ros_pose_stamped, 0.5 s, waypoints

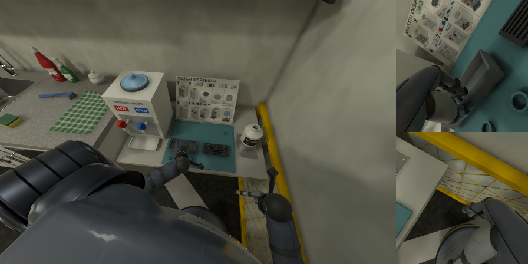R 326 -104 120, 6 58 -81, 36 -77 -53, 96, tips 15 -12 123, 21 106 124, 4 106 125, -13 107 122, -28 104 102. L 406 302 46, 11 43 -90, -94 -26 -24, 0, tips 15 -39 125, 24 -54 126, 7 -55 126, -10 -40 66, -21 -39 59. Base. Head 28 54. Camera 115 35 763, 52 28 -81, 47 -88 0
right_pose: {position: {x: 0.3263, y: -0.1042, z: 0.1204}, orientation: {x: -0.937, y: -0.167, z: -0.083, w: 0.297}}
right_gripper: {position: 0.0960}
right_thumb: {thumb_x: 0.0150, thumb_y: -0.0120, thumb_z: 0.1231}
right_index: {index_x: 0.0211, index_y: 0.1056, index_z: 0.1242}
right_middle: {middle_x: 0.0040, middle_y: 0.1063, middle_z: 0.1253}
right_ring: {ring_x: -0.0125, ring_y: 0.1067, ring_z: 0.1216}
right_little: {little_x: -0.0281, little_y: 0.1044, little_z: 0.1022}
left_pose: {position: {x: 0.4057, y: 0.3016, z: 0.0464}, orientation: {x: -0.788, y: 0.572, z: 0.082, w: 0.211}}
left_gripper: {position: 0.0000}
left_thumb: {thumb_x: 0.0151, thumb_y: -0.0392, thumb_z: 0.1247}
left_index: {index_x: 0.0238, index_y: -0.0537, index_z: 0.1256}
left_middle: {middle_x: 0.0065, middle_y: -0.0548, middle_z: 0.1256}
left_ring: {ring_x: -0.0097, ring_y: -0.0403, ring_z: 0.0659}
left_little: {little_x: -0.0213, little_y: -0.0393, little_z: 0.0594}
base: {forward: 0.0000, left: 0.0000, turn_left: 0.000}
head: {pan: 0.489, tilt: 0.944}

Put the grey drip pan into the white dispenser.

right_pose: {position: {x: 0.3261, y: -0.1043, z: 0.1205}, orientation: {x: -0.937, y: -0.167, z: -0.083, w: 0.297}}
left_pose: {position: {x: 0.3618, y: 0.3474, z: 0.0945}, orientation: {x: -0.786, y: 0.573, z: 0.072, w: 0.219}}
left_thumb: {thumb_x: 0.0181, thumb_y: -0.0622, thumb_z: 0.1147}
left_index: {index_x: 0.0208, index_y: -0.0417, index_z: 0.1206}
left_middle: {middle_x: 0.0051, middle_y: -0.0419, middle_z: 0.1187}
left_ring: {ring_x: -0.0096, ring_y: -0.0402, ring_z: 0.0606}
left_little: {little_x: -0.0208, little_y: -0.0393, little_z: 0.0547}
head: {pan: 0.487, tilt: 0.944}
